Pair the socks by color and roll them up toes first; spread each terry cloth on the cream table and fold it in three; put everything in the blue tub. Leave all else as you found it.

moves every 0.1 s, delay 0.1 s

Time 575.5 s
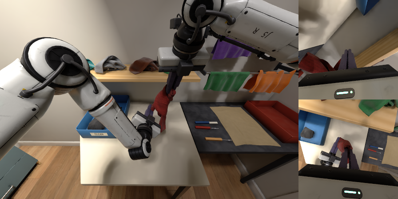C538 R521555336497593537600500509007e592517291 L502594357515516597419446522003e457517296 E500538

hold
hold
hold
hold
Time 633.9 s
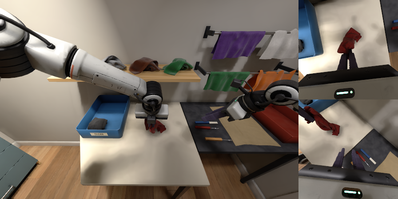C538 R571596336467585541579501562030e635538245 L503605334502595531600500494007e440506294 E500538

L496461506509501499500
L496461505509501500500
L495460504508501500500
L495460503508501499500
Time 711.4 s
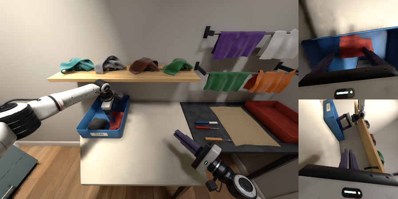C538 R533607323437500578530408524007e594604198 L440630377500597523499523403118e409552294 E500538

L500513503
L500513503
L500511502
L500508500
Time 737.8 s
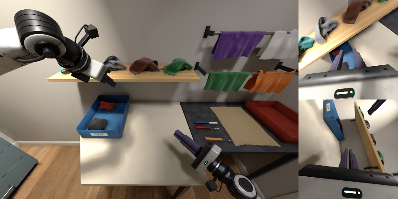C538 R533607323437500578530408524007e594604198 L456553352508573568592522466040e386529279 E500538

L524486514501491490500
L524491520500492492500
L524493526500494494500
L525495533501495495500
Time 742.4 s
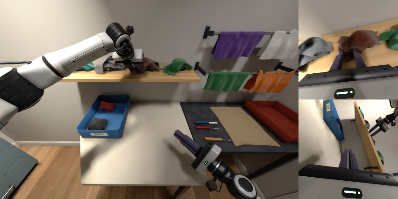C538 R533607324437500578530408524007e594604199 L481556395508569571599500488039e421530299 E500538

L500507501
L500507501498500500497
hold
L500507500499500500497
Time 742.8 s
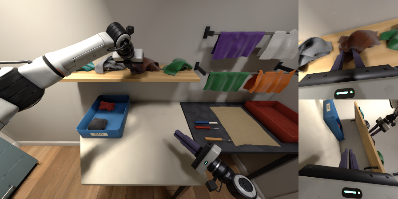C538 R533607324437500578530408524007e594604199 L481556395508570571599500488034e421530299 E500538

hold
L500507501498500500497
hold
L500507500499500500497
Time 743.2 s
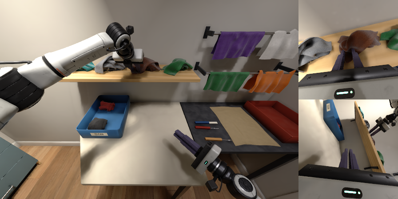C538 R533607324437500578530408524007e594604199 L481556395509570571599500488029e421530299 E500538

hold
L500507500498500500497
hold
L500507501498500501497
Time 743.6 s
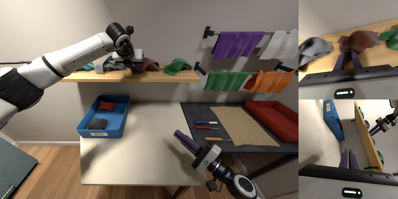C538 R533607324437500578530408524007e594604199 L481556395509570571599500488024e421530299 E500538

hold
L500508500499500500497
hold
L500507501498500500497
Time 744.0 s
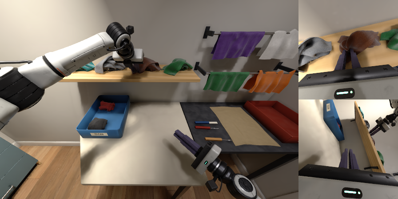C538 R533607324437500578530408524007e594604199 L481556395508570571599500488019e421530299 E500538

hold
L500508501499500500497
hold
L500507500498500501497
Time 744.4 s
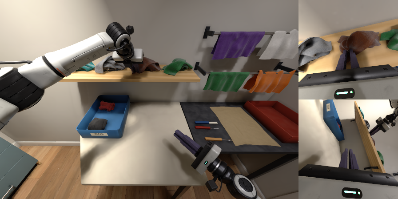C538 R533607324437500578530408524007e594604199 L481556395509569571599500488014e421530299 E500538

hold
L500508501498500500497
hold
L500507500
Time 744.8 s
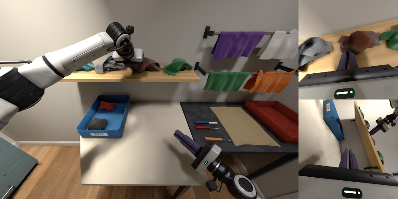C538 R533607324437500578530408524007e594604199 L481556395508570571599500489009e421530299 E500538

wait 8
L500507501499500500497
hold
hold
hold
hold
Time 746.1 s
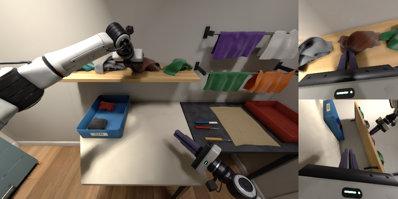C538 R533607324437500578530408524007e594604199 L481556395509569571599499489006e421530299 E500538

hold
L500507500498500501497
hold
hold
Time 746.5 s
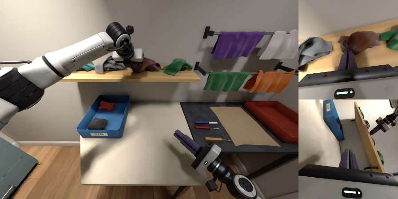C538 R533607324437500578530408524007e594604199 L481556395508570571599500489005e421530299 E500538

hold
L500501500
L501493499
L502481497
L504470495
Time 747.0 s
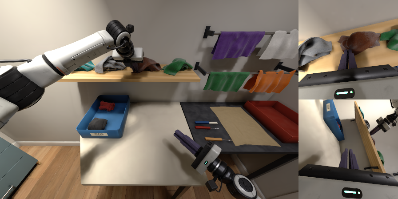C538 R533607323437500578530408524007e594604198 L481555394508571570599500489005e422529299 E500538

L505467492501501500500
L505467492503501500500
L505467491504501500500
L506467489505501499500
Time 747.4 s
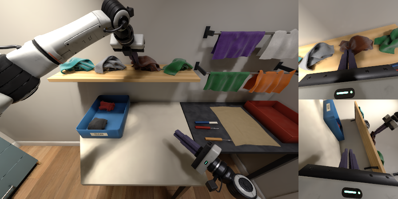C538 R533607323437500578530408524007e594604198 L482541391509569571599500488005e424522298 E500538

L507467487505501499500
L507469485505501499500
L507472484505501500500
L507475483505501500500
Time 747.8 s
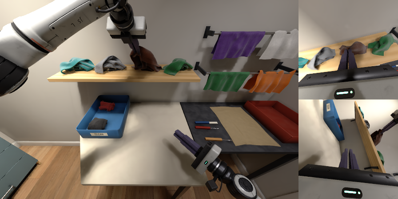C538 R533607323437500578530408524007e594604198 L485527385511564576599500487005e422517296 E500538

L507478481505502499500
L507481479504502499500
L507484476503501500500
L508486473503501500500
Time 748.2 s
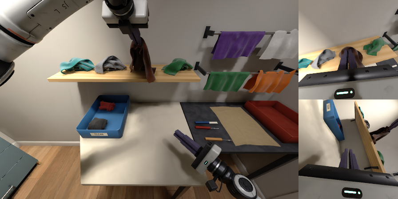C538 R533607323437500578530408524007e594604198 L488516377513558581599500484005e420513294 E500538

L508487471503501499500
L506489469503501499500
L505491468503502500500
L504494468502502500500
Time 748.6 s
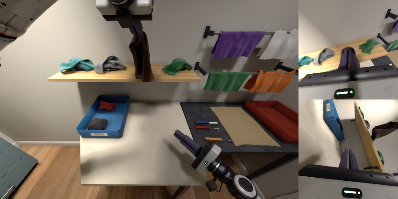C538 R533607323437500578530408524007e594604198 L492511364514553583599500483005e417510292 E500538

L502498469
L501502470499501500500
L501508470498502500500
L500512471498503501500
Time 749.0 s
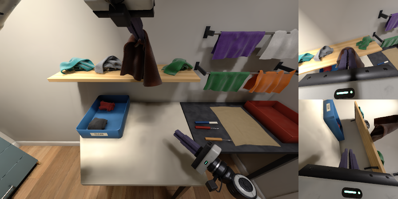C538 R533607323437500578530408524007e594604198 L493510350516552584598500481005e415508291 E500538

L499512476498502501500
L500510483
L501506491499501500500
hold
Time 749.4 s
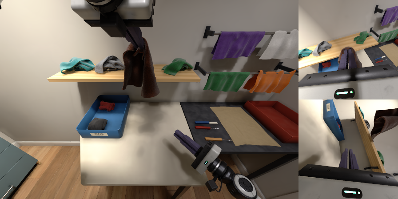C538 R533607323437500578530408524007e594604198 L493514339518553583598500479005e412509290 E500538

hold
L500500501
hold
hold
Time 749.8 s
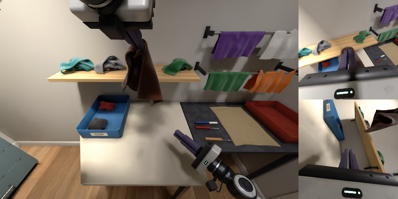C538 R533607323437500578530408524007e594604198 L493515339519554582598500478005e412509290 E500538

hold
hold
hold
hold
